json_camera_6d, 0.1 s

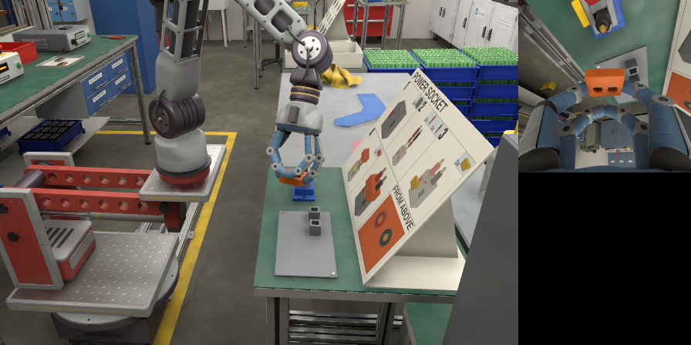R 64 4 852, -18 98 5, 90 19 -40, 41, tips 18 -27 146, 18 30 146, -18 5 140, -18 -5 140. Camera 517, -2 -87 -49
{"arm": {"position": [0.064, 0.004, 0.852], "rotation": [0.405, 0.024, 0.914, 0.896, 0.187, -0.402], "gripper": 0.041, "thumb": [0.018, -0.027, 0.146], "index": [0.018, 0.030, 0.146], "middle": [-0.018, 0.005, 0.140], "ring": [-0.018, -0.005, 0.140]}}

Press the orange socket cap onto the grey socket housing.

{"arm": {"position": [0.069, -0.002, 0.856], "rotation": [0.262, 0.000, 0.965, 0.960, 0.106, -0.260], "gripper": 0.027, "thumb": [0.018, 0.003, 0.134], "index": [0.018, -0.013, 0.127], "middle": [-0.018, -0.009, 0.132], "ring": [-0.018, 0.010, 0.132]}}
